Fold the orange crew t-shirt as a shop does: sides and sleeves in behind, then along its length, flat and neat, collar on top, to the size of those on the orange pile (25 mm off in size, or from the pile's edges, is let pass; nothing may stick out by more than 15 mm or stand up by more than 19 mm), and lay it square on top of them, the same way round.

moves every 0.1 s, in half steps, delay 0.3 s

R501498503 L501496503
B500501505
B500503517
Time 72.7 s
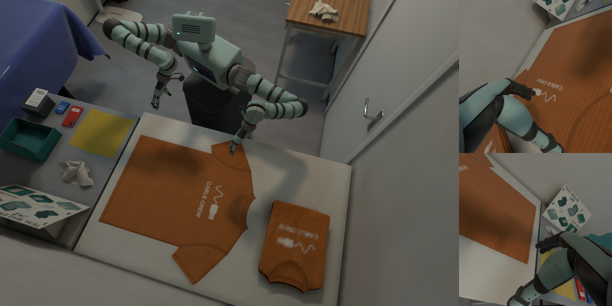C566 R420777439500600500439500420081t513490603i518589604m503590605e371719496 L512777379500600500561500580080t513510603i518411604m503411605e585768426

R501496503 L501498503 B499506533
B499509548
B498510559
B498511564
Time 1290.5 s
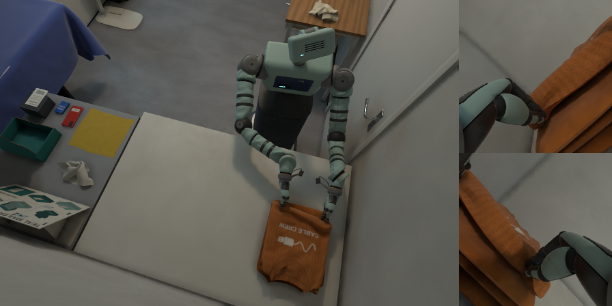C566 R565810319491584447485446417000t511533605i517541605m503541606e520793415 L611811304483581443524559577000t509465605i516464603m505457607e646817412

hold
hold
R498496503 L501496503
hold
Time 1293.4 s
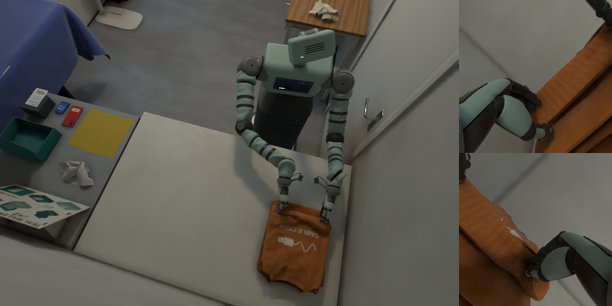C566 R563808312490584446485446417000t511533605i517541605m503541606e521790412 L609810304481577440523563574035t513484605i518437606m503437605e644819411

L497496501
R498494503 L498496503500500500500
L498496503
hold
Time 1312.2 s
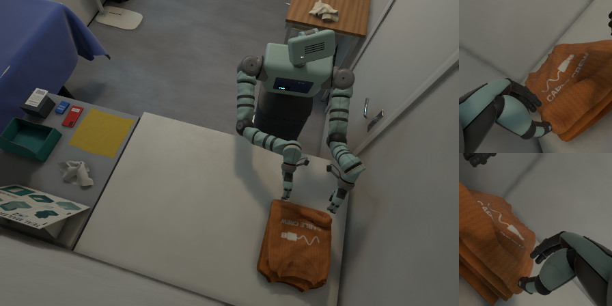C566 R565796328493594467481466408035t513515604i518563605m503563605e522789411 L611786314498600493530508595028t513481605i518440605m503440606e633790393

R499516502485498503500
R499516502483500502500
R501518503483500502500
R503518499485498503500
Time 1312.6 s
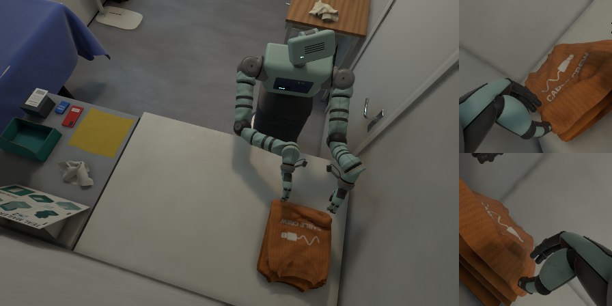C566 R565800327491590456484455412035t513515604i518563605m503563605e519793413 L611786314498600493530508595028t513481605i518440605m503440606e633790393

R502518497486498504500
R500518496485500503500
R499520497486500501500
R499518497490500501500
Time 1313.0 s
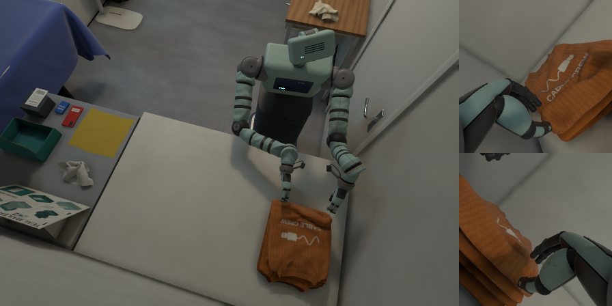C566 R566805326490583446485445418035t513515604i518563605m503563605e517797415 L611786314498600493530508595028t513481605i518440605m503440606e633790393

R499514497495500501500
R498506499
hold
hold
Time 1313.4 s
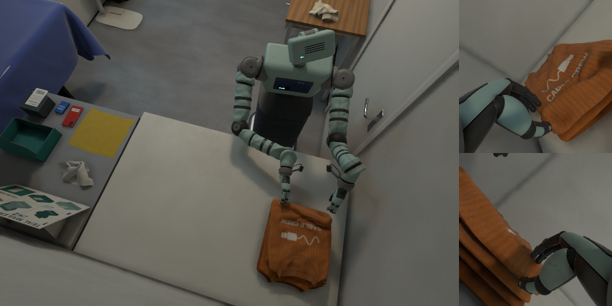C566 R566809324489578439486438423035t513515604i518563605m503563605e516800417 L611786314498600493530508595028t513481605i518440605m503440606e633790393

hold
R499496502503500499500
R499496497508500498500e502484492
R498496496511500497500
R498496496511500497500
R498496496511500497500
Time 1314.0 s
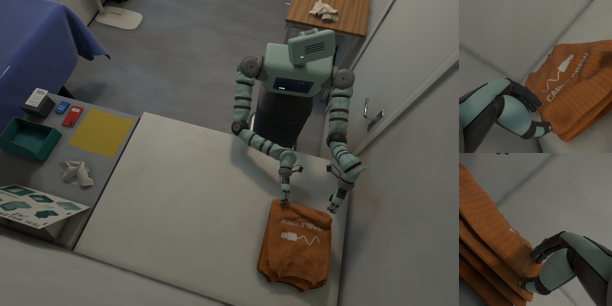C566 R566810324489578439486438423035t513515604i518563605m503563605e516800417 L611786314498600493530508595028t513481605i518440605m503440606e633790393

R498496496511500497500
R498498496513500498500
R499498497513498498500
R498496499511500497500
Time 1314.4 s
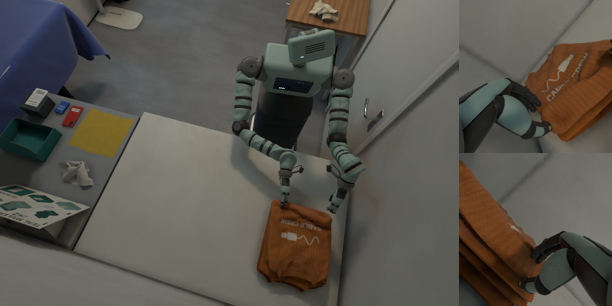C566 R565810323490583446485445418035t513515604i518563605m503563605e517797415 L611786314498600493530508595028t513481605i518440605m503440606e633790393

R498496499511500497500
R498498499512500500500
R498498499512500500500
R497498498513500498500
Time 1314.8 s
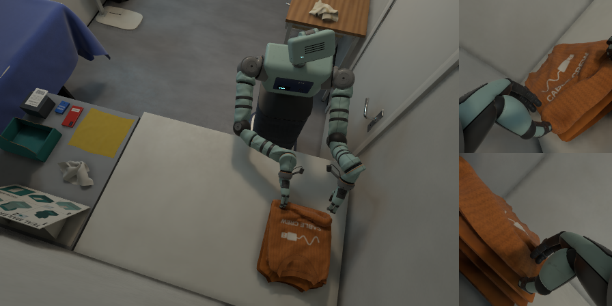C566 R565811322492588453484452414035t513515604i518563605m503563605e519795414 L611786314498600493530508595028t513481605i518440605m503440606e633790393

R497498498513500498500
R498498499513500498500
R498498499514500496500
R498498499515500497500
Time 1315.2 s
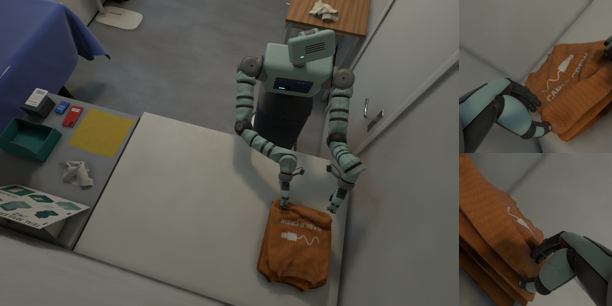C566 R565811321493592462484462409035t513515604i518563605m503563605e520793413 L611786314498600493530508595028t513481605i518440605m503440606e633790393

R498500499515500497500
R498500499515500497500
R498498499514500496500
R499498502508500498500
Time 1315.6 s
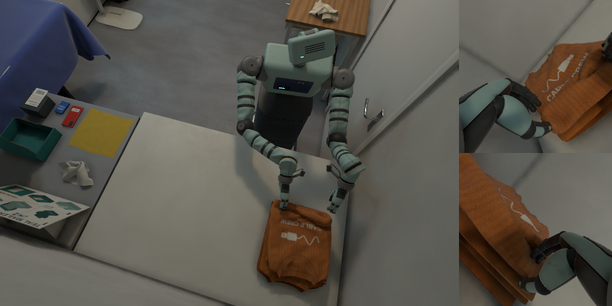C566 R565812320495596473483472405035t513515604i518563605m503563605e523789411 L611786314498600493530508595028t513481605i518440605m503440606e633790393

hold
hold
R497498501496500500500t500502500i500498500m500497500
R497498498492500502500t500505500i500496500m500495500
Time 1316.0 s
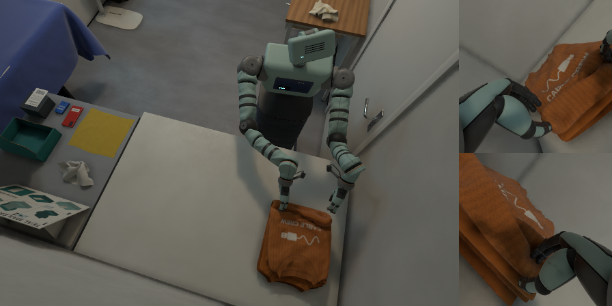C566 R565812320497598482483482403035t513515604i518563605m503563605e526786410 L612786314498600493530508595028t513481605i518440605m503440606e633790393

R498498496492500502500i500496500
R498498496493500500500t500504500i500496500m500496500
R497498501t500499500i501500500m501500500
Rt500507499i500496499m500498499
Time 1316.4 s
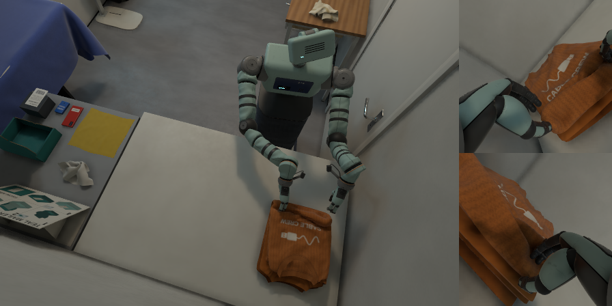C566 R564812320497598480483480404033t513516604i518562605m503562605e525787410 L612786314498600493530508595028t513481605i518440605m503440606e633790393

Rt501514497i500492498m500495499
Rt501518495i499489497m500494498
Rt501515496i499490498m500494499
Rt501508498
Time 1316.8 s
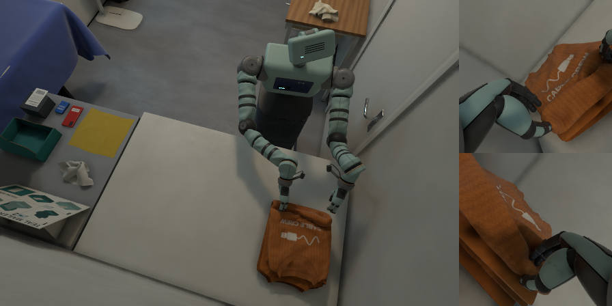C566 R564812319496597476483476405025t513520604i518558605m504558605e525788411 L611786314498600493530508595028t513481605i518440605m503440606e633790393

Rt500502500i500496500m500498500
R499498502497500501500t501505498i500493498m500496499
R498500499492502502500t502514494i500488496m500493498
R498500499487502502500t502516493i500487495m500493498
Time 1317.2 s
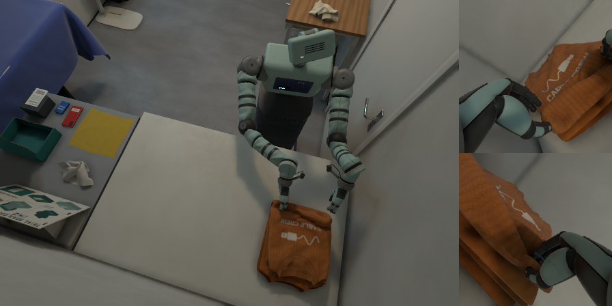C566 R564812319496597476483476405007t513533602i517552604m503553604e525787411 L612786314498600493530508595028t513481605i518440605m503440606e633790393

R500502500487500502500t502515494
R498502499489500503500m501494498
R498500499490500501500t502515494
R501500498493500500500i499487496m501493498e496498500
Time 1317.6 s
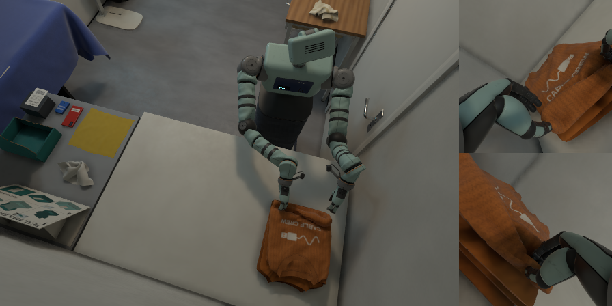C566 R564812318495595471482470406004t513533602i518550604m503550604e524789411 L612786314498600493530508595028t513481605i518440605m503440606e633790393

Rt502516494
R499500502497500501500i499487495
R499500502t502517493i498486494m500492497
Rt502518492
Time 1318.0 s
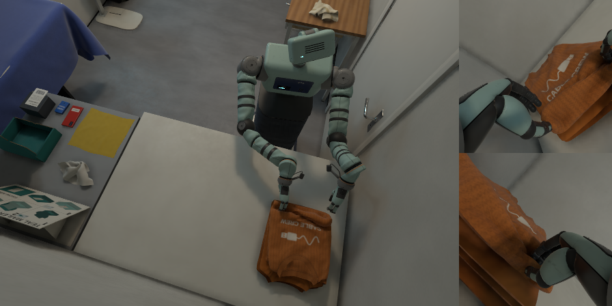C566 R564812317493593464483463409003t513534602i518549604m504550604e523790411 L611786314498600493530508595028t513481605i518440605m503440606e633790393

hold
hold
hold
R499498502
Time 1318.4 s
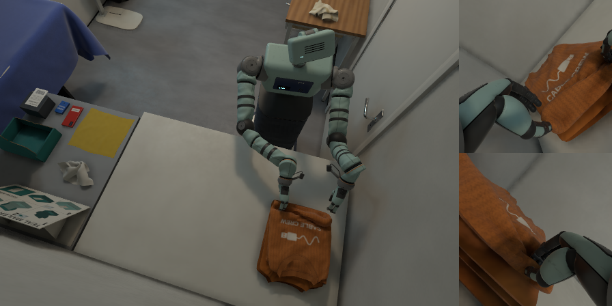C566 R564812317493593463483462409003t513533602i517549605m504549605e522790411 L611786314498600492530508595028t513481605i518440605m503440606e633790393

R498496503
R498494503500498500500
R500494504m500492497
R500494507
R501496510i501485494
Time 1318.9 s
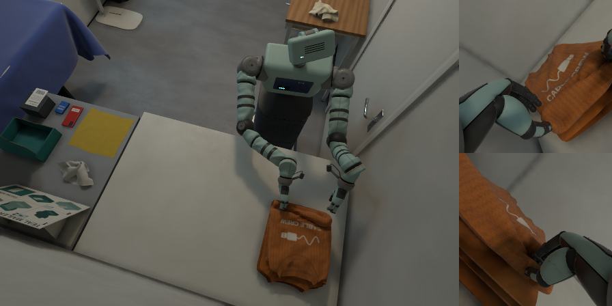C566 R564812317493593463483462409003t512533602i516549605m504549605e522790411 L612786314498600493530508595028t513481605i518440605m503440606e633790393

R501496510
R501496510
R502496513t502519492
R502496513
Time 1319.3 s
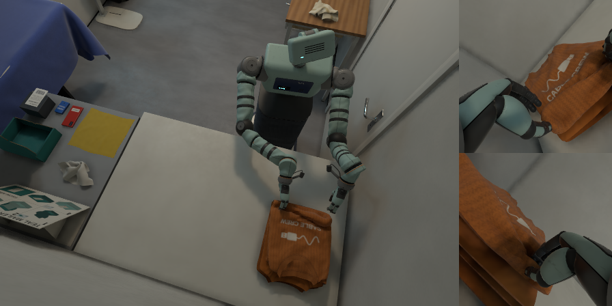C566 R564812318493593463484462409003t513533603i517549605m503549605e522790412 L611786313498600493530508595028t513481605i518440605m503440606e633791393

R503496511
R503498511m500491496
R501498510
R501498510
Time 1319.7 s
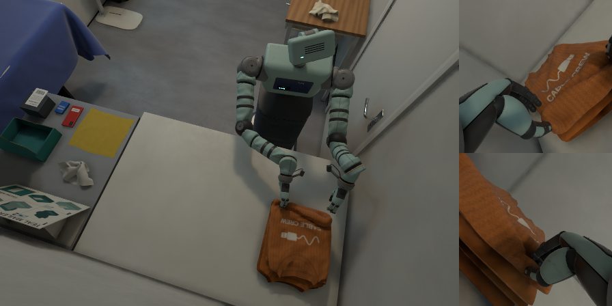C566 R565811320493593463484462409003t513533603i518549605m503549605e521792412 L611786314498600493530508595028t513481605i518440605m503440606e633791393

R502498513m501491496
R502498513i499484493
R501496510
R501496510
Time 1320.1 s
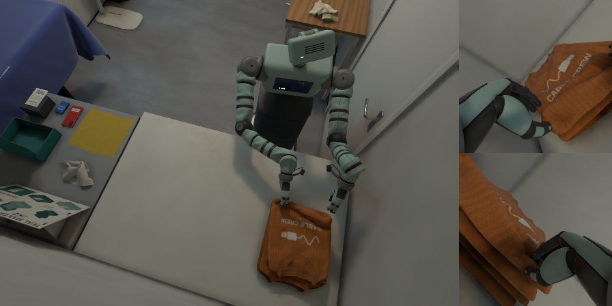C566 R565811322493593463484462409003t513533603i518549605m502549605e521793413 L611786314498600493530508595028t513481605i518440605m503440606e633791393

hold
hold
hold
R500498507
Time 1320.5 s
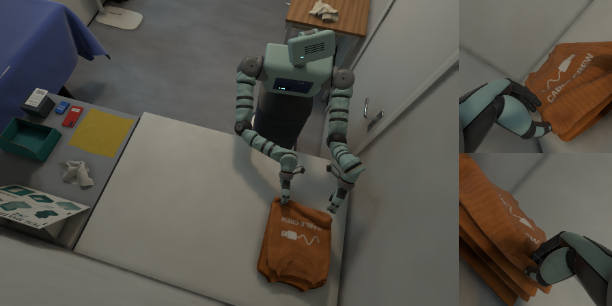C566 R566811323493593463484462409003t513533603i518549605m503549605e520794413 L611786314498600493530508595028t513481605i518440605m503440606e633791393

R501496510
R501496510
R501498510
R503498511t502520491
R503496511
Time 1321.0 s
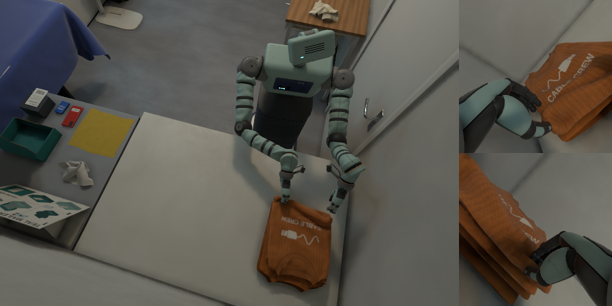C566 R566811324493593463484462409003t513533603i518549605m503549605e520794413 L611786313498600493530508595028t513481605i518440605m503440606e633791393

R501496510
R501498510
R500498512
R501496510
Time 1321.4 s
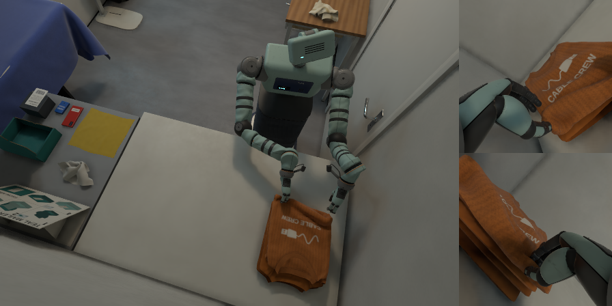C566 R567811326493593463484462409003t513533603i518549605m503549605e520795414 L611786313498600493530508595028t513481605i518440605m503440606e633791393

R500496507
hold
hold
hold
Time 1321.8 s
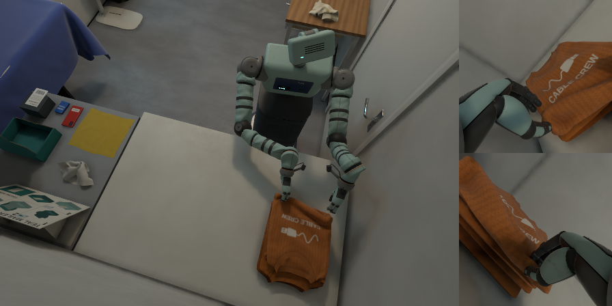C566 R567811327493593463484462409003t513533603i518549605m503549605e520796414 L611786314498600493530508595028t513481605i518440605m503440606e633791393

hold
R501496503500502500500 Lt500502500i500498500m500498500
Rt502512495i499490496m501496497 Lt500504500i500497500m500497500
Rt500497500i500503500m501506500
R498496503t500484501i500513500m500513500
Rt500482501i501514500m500514500 Lt500501500
Rt500483501i500513500
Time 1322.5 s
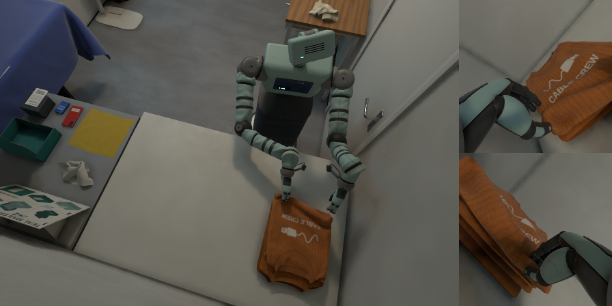C566 R567811327493593463483462409003t513533603i517549605m503549605e520796414 L611786314498600493530508595031t513482605i518439605m503439606e633791393

R499494502t500493500i500505500m500504500
R499492502t500498500
R500488504i500499500
R500482504
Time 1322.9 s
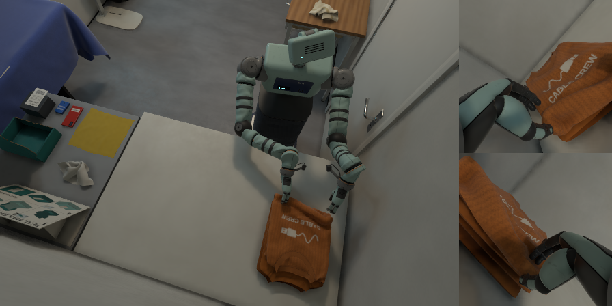C566 R567811327493593463483462409033t513517604i518562605m503562605e520797414 L611786314498600493530508595035t513485605i518437605m503437606e633791393

R499476502501500498500 L499496502
R499472502504500498500e502478492 L497496501
R497472501507500500500 L497496501
R496474500510500499500 L498496499
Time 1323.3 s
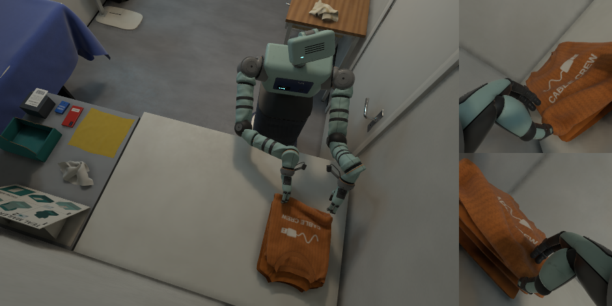C566 R567809328493593463483462409036t513515604i518563605m503563605e520796414 L611786314498600493530508595035t513485605i518437605m503437606e633791393

R497474501508500498500 L498498499
R496474500508500498500 L498496499
R495468497510500499500 L497496498
R493462496513502498500 L496496495
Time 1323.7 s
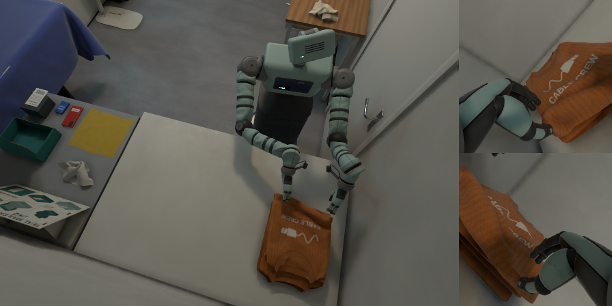C566 R567804327494594468483467407036t513515604i518563605m503563605e521792413 L611786313497600493530508595035t513485605i518437605m503437606e633790393

R493462496513504498500 L497496494
R492464493513502498500 L497496494
R490466490511502497500 L494496490
R486468485511502497500 L492496486
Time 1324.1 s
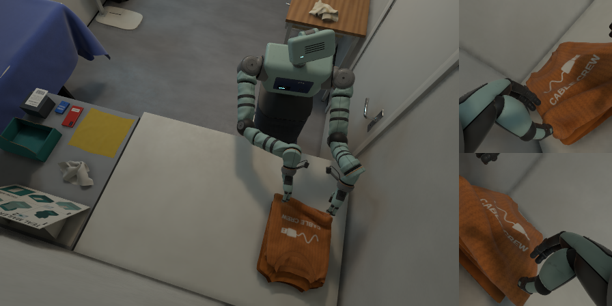C566 R566798326496597475482475405036t513515604i518563605m503563605e523787411 L611786311498600493530508595035t513485605i518437605m503437606e633788393

R485470482510500499500 L491496483498498499500
R485472482510500499500 L493496484
R487480483507500500500 L493496484
R488486481503500499500 L492494482
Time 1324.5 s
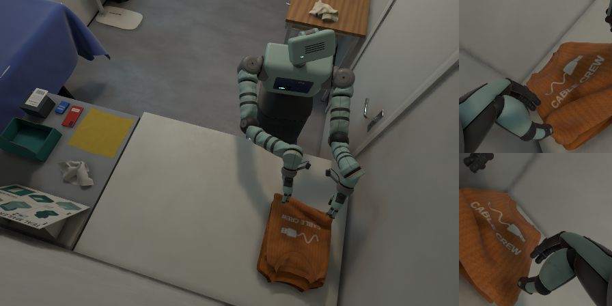C566 R564791323497599485480485403036t513515604i518563605m503563605e527778408 L610786308498600493530508595035t513485605i518437605m503437606e633785392

R488490481 L492496482
R488490481500500500500 L493496484
R488492481503500499500 L493496484
R488492484 L493496484
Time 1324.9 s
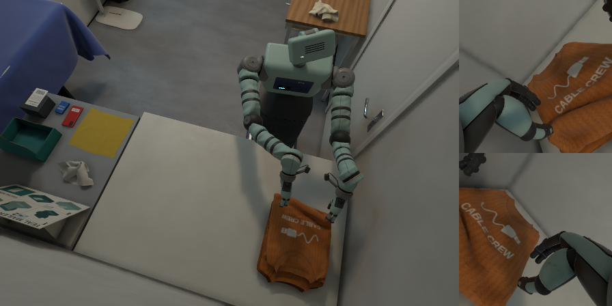C566 R561788319498600491480491403036t513515604i518563605m503563605e530769407 L608786304498600493529508595035t513485605i518437605m503437606e633780390

R491492495
hold
hold
R499498506 L498496503
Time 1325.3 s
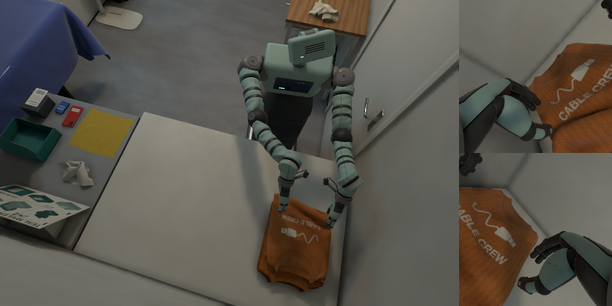C566 R559786313499600493480493402036t513515604i518563605m503563605e535761407 L607786299498600493529508595035t513485605i518437605m503437606e632773389

hold
hold
hold
hold
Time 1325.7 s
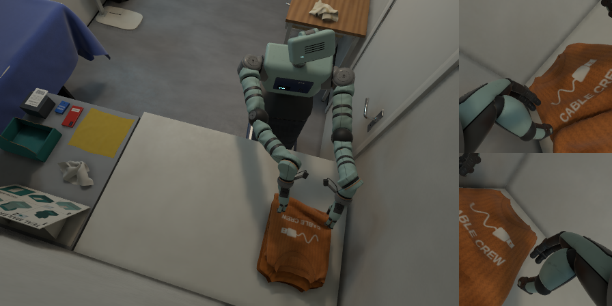C566 R558786313498600492480492402036t513515604i518563605m503563605e535761407 L606786298498600492529508595035t513485605i518437605m503437606e632773389

R497496510 L498496508
hold
R497498510
L500496507
hold
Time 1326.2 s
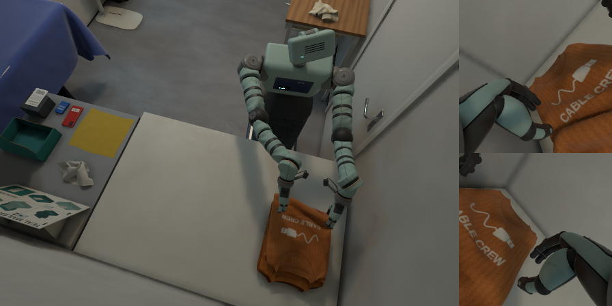C566 R558786313498600492480492402036t513515604i518563605m503563605e535761407 L606786298498600492529508595035t513485605i518437605m503437606e632773389

hold
B503500500
B511500500
B523500500
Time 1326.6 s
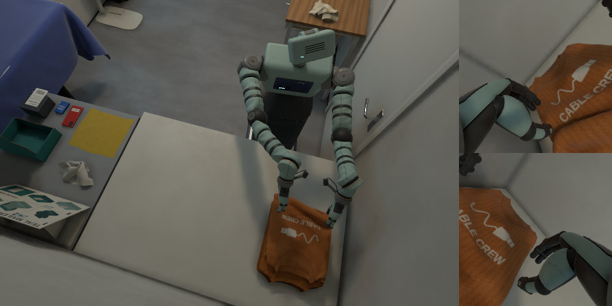C566 R558786314498600492480492402036t513515604i518563605m503563605e534762407 L606786299498600492529508595035t513485605i518437605m503437606e632774389

L498504496 B534500500
B542500500
B547500500
B547500499
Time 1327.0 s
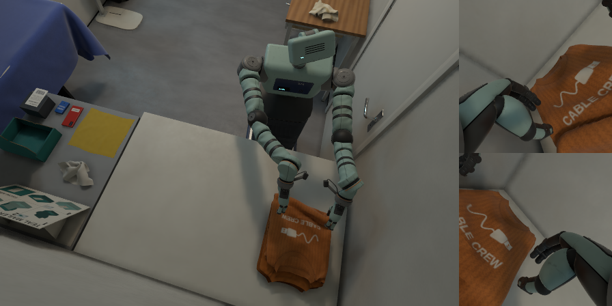C566 R558785310498600492480491402036t513515604i518563605m503563605e534762402 L606785295498600492529509595035t513485605i518437605m503437606e631773384

B543500499
B535500500
B525500500
B512500500
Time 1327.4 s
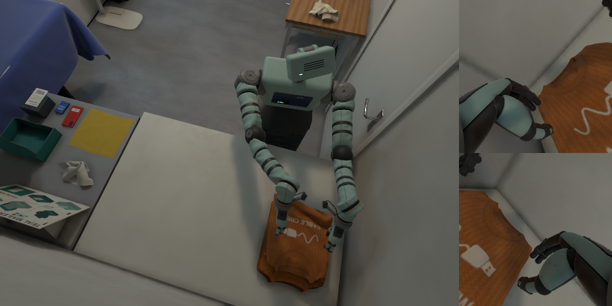C566 R554787291498600493480492402036t513515604i518563605m503563605e530762382 L603787276498600492529508595035t513485605i518437605m503437606e628773365

hold
R500492516
hold
hold
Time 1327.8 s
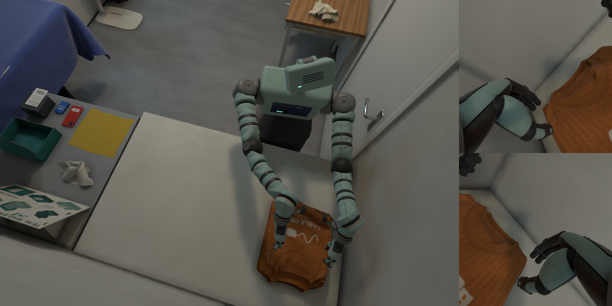C566 R552787277499600493479493402036t513515604i518563605m503563605e528762371 L600787262498600493529508595035t513485605i518437605m503437606e626774354

hold
hold
hold
hold
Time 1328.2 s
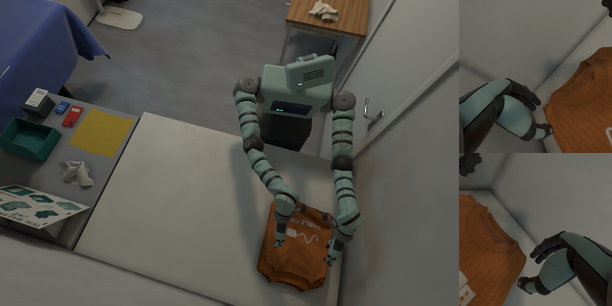C566 R552786279498600492479492402036t513515604i518563605m503563605e529762371 L600786264498600492529508595035t513485605i518437605m503437606e626774354

hold
hold
R499496506 L500494504
R499494506e502504497 Le499500495
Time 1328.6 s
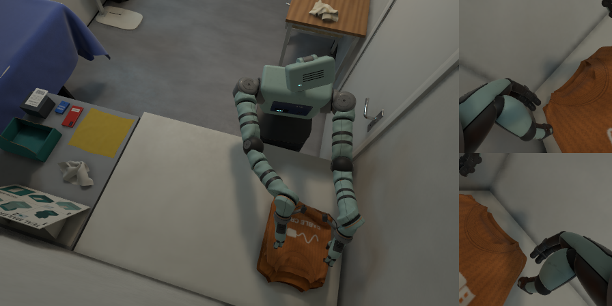C566 R552786278498600492479492402036t513515604i518563605m503563605e528762371 L600786263498600492529508595035t513485605i518437605m503437606e626774354

Re498514492 Le498510492
R497494505e495520488 L500494504e495518488
R497492505e494522487 Le495520485
Re495528485 Le494524483
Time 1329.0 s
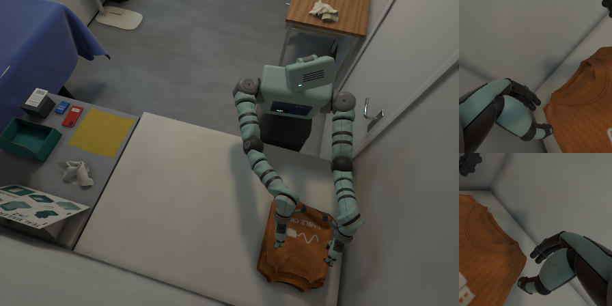C566 R552786278499600492479492402036t513515604i518563605m503563605e528763371 L600786263498600492529508595035t513485605i518437605m503437606e626774353

Re497530482 L499492506e493526480
Re498532480 L499492506e491528479
Re498530480 Le491526479
Re500528479 Le491526479
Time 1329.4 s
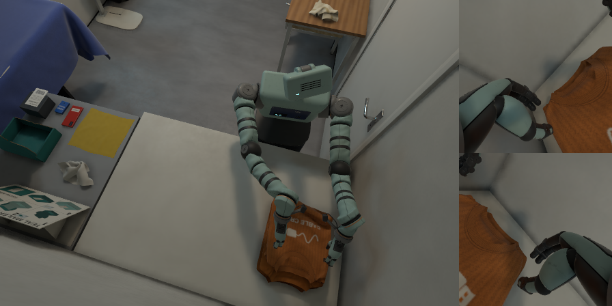C566 R552786278499600492480492402036t513515604i518563605m503563605e526769368 L600786263498600492529508595035t513485605i518437605m503437606e625780350

Re502528480 L500494504e491524479
R499496506e503526483 Le490522481
Re504522486 L500496504e491518483
R499498506e504518489 Le495516485
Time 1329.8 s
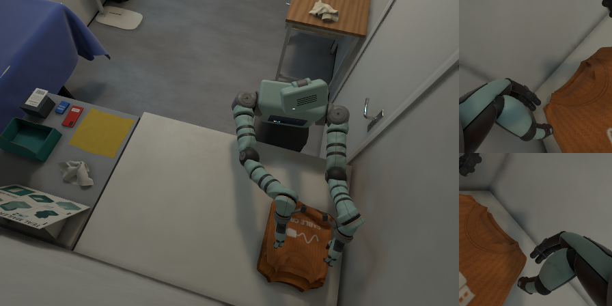C566 R552786278499600492480492402036t513515604i518563605m503563605e525777364 L600786263498600492529508595035t513485605i518437605m503437606e623788345

Re503514490 L499498506e495512488
R500500504 Le498508492
hold
hold
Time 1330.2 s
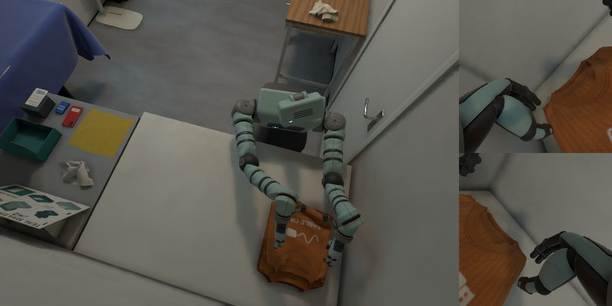C566 R552786278499600492480492402036t513515604i518563605m503563605e525782360 L600786263498600492529508595035t513485605i518437605m503437606e621793341

R499498506
hold
hold
hold
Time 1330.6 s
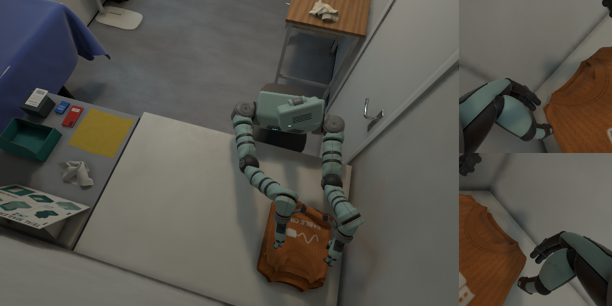C566 R552786278499600492479492402036t513515604i518563605m503563605e525783359 L600785263498600492529508595035t513485605i518437605m503437606e620794340

B501500500
B503500500
B506500500
L499500502 B509500500
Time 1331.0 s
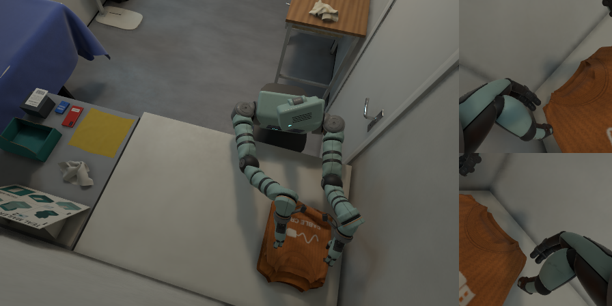C566 R552786278498600492479492402036t513515604i518563605m503563605e525784359 L600786263498600492529508595035t513485605i518437605m503437606e620794340

B511500500
B513500500
B514500500
B513500500
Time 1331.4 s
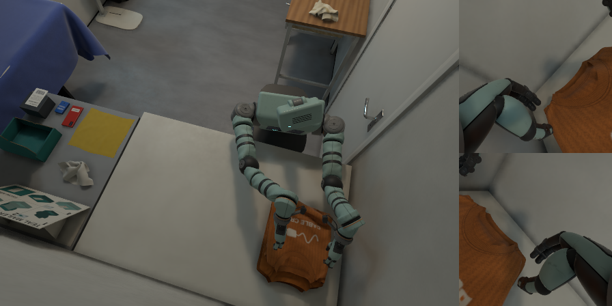C566 R552786276498600492479492402036t513515604i518563605m503563605e525784357 L600786261498600492529508595035t513485605i518437605m503437606e620794338

B512500500
B510500500
B507500500
B504500500
